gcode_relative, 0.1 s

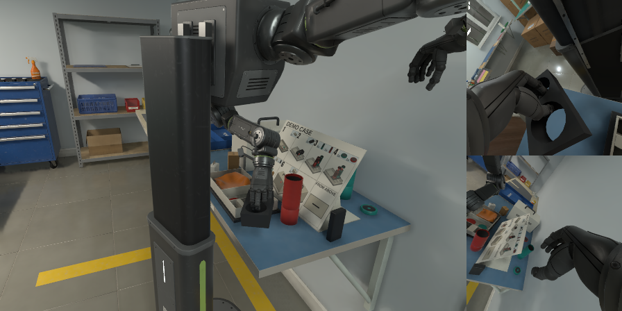R 325 -381 1293, 11 17 -98, 53 83 20, 40, tips 12 13 104, 18 66 105, 3 66 106, -10 66 103, -24 68 92. L 99 -97 913, 6 0 -100, 79 61 5, 8, tips 13 -27 104, 20 -47 105, 6 -48 104, -8 -35 47, -18 -35 43. Base. Camera -456 -608 1357, 62 70 -36, 75 -66 3

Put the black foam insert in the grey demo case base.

T1 G91 G1 X3.2 Y2.9 Z-9.8 A0.0 B0.0 C0.0 S40.5
T2 G91 G1 X-0.6 Y7.0 Z2.8 A0.1 B-0.5 C-4.0 S0.0
